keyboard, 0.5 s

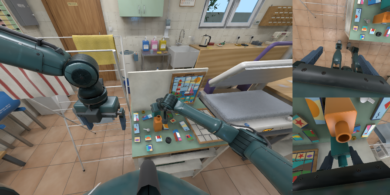R 68 460 453, -18 79 58, -95 1 -31, 47. L -141 300 208, 0 100 0, 100 0 -2, 110. Base. Head 1 39. Camera 575, 0 63 78, 100 0 0

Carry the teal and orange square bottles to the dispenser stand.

R> a1 f31 s24 i1 e6 x5
